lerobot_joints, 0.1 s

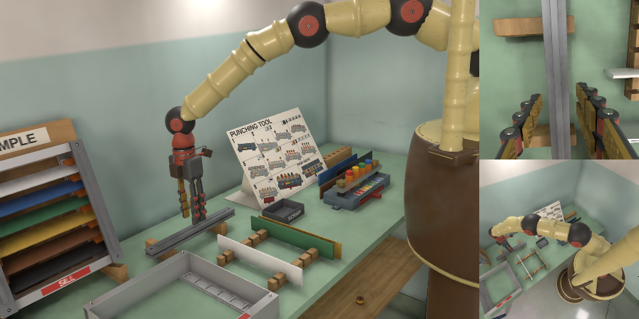R joints -56 62 22 45 0 52 -54, 463 648 928, -1 -1 -100, -94 -35 1, 44. Torso joints 416. Base. Camera -640 997 1483, 86 -40 -33, -44 -89 -7
{"j1.pos": -56.2, "j2.pos": 61.7, "j3.pos": 21.6, "j4.pos": 45.4, "j5.pos": 0.2, "j6.pos": 51.5, "j7.pos": -54.5, "grip.pos": 34, "t1.pos": 416.1, "forward.pos": 0.0, "left.pos": 0.0, "turn_left.pos": 0.0}

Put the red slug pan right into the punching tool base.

{"j1.pos": -56.2, "j2.pos": 61.9, "j3.pos": 21.6, "j4.pos": 45.3, "j5.pos": 0.2, "j6.pos": 51.1, "j7.pos": -54.4, "grip.pos": 34, "t1.pos": 416.2, "forward.pos": 0.3, "left.pos": -0.1, "turn_left.pos": 0.0}
